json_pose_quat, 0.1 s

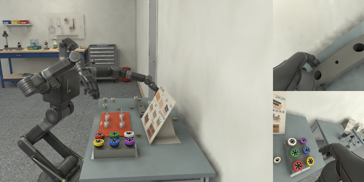R 473 -430 322, 0 0 -100, 88 -47 0, 96, tips 15 -12 123, 21 106 124, 4 106 125, -13 107 122, -28 104 102. L 692 490 21, 0 0 -100, -93 -36 0, 44, tips 14 -17 124, 23 -76 125, 6 -77 125, -10 -40 63, -21 -39 57. Base. Camera 1093 -1653 706, -27 93 -26, 96 28 -1
{"right": {"position": [0.473, -0.430, 0.322], "rotation": [0.002, -0.858, -0.514, 0.000], "gripper": 0.096, "thumb": [0.015, -0.012, 0.123], "index": [0.021, 0.106, 0.124], "middle": [0.004, 0.106, 0.125], "ring": [-0.013, 0.107, 0.122], "little": [-0.028, 0.104, 0.102]}, "left": {"position": [0.692, 0.490, 0.021], "rotation": [0.001, 0.824, -0.567, 0.002], "gripper": 0.044, "thumb": [0.014, -0.017, 0.124], "index": [0.023, -0.076, 0.125], "middle": [0.006, -0.077, 0.125], "ring": [-0.010, -0.040, 0.063], "little": [-0.021, -0.039, 0.057]}, "base": [0.000, 0.000, 0.000]}

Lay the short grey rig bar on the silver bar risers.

{"left": {"position": [0.692, 0.490, 0.023], "gripper": 0.029, "thumb": [0.017, -0.051, 0.115], "index": [0.022, -0.060, 0.122], "middle": [0.006, -0.061, 0.121], "ring": [-0.010, -0.040, 0.061], "little": [-0.020, -0.040, 0.055]}}
